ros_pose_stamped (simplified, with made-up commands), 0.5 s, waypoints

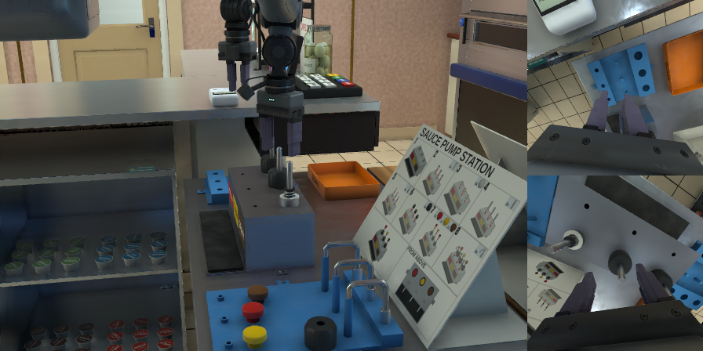R 455 -17 209, 0 0 -100, -60 80 0, 67. L 416 385 275, 0 0 -100, 86 -51 0, 26. Base. Camera 217 -1286 561, 15 94 -31, 99 -16 -2
right_pose: {position: {x: 0.4551, y: -0.0173, z: 0.2090}, orientation: {x: -0.317, y: 0.949, z: 0.001, w: 0.002}}
right_gripper: {position: 0.0669}
left_pose: {position: {x: 0.4159, y: 0.3850, z: 0.2753}, orientation: {x: -0.868, y: -0.497, z: 0.000, w: 0.001}}
left_gripper: {position: 0.0256}
base: {forward: 0.0000, left: 0.0000, turn_left: 0.000}

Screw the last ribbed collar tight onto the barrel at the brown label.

right_pose: {position: {x: 0.4498, y: -0.1262, z: 0.2294}, orientation: {x: -0.362, y: 0.932, z: 0.001, w: 0.000}}
left_pose: {position: {x: 0.4157, y: 0.3844, z: 0.2752}, orientation: {x: -0.868, y: -0.497, z: 0.000, w: 0.001}}
base: {forward: 0.0000, left: -0.0001, turn_left: 0.000}
